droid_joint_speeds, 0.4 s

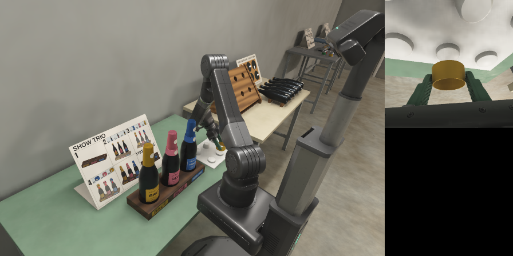R joints 23 59 93 -33 57 -26, 388 -307 794, -51 -28 -81, 48 -88 0, 56. Torso joints 458. Base. Camera -273 687 1609, 57 -63 -52, -70 -71 9

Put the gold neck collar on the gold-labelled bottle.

[0.00, -0.13, 0.00, 0.07, 0.12, -0.06, 0.58, 0.000, 0.000, 0.000, 0.000]
